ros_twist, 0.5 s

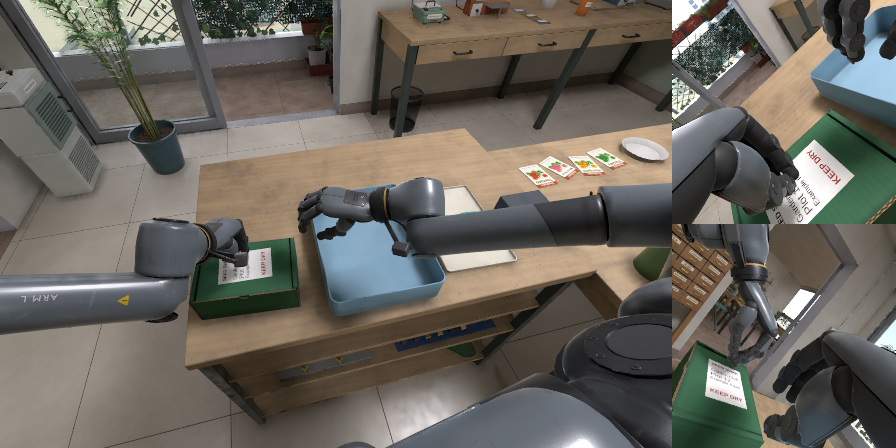R 519 -129 957, 30 47 -83, 43 71 56, 23, tips 17 27 124, 25 67 125, 6 67 124, -14 67 121. L 535 28 916, 3 -6 -100, -92 38 -5, 0, tips 16 -44 122, 24 -53 124, 6 -52 123, -13 -54 121. Base. Head -21 49. Camera 123 -29 1437, 62 -23 -75, -35 -94 0

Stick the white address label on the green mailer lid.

right_twist: {linear: {x: 0.000, y: 0.000, z: 0.000}, angular: {x: 0.00, y: 0.00, z: 0.00}}
right_gripper: {position: 0.024}
right_thumb: {thumb_x: 0.000, thumb_y: 0.000, thumb_z: 0.000}
right_index: {index_x: 0.000, index_y: 0.000, index_z: 0.000}
right_middle: {middle_x: 0.000, middle_y: 0.000, middle_z: 0.000}
right_ring: {ring_x: 0.000, ring_y: 0.000, ring_z: 0.000}
left_twist: {linear: {x: 0.000, y: 0.235, z: 0.073}, angular: {x: 0.00, y: 0.00, z: 0.00}}
left_gripper: {position: 0.022}
left_thumb: {thumb_x: -0.001, thumb_y: 0.033, thumb_z: 0.003}
left_index: {index_x: 0.004, index_y: -0.025, index_z: 0.001}
left_middle: {middle_x: 0.000, middle_y: -0.024, middle_z: 0.001}
left_ring: {ring_x: -0.002, ring_y: -0.021, ring_z: -0.001}
cmd_vel: {linear: {x: 0.000, y: 0.000}, angular: {z: 0.002}}
head: {pan: 0.00, tilt: 0.00}
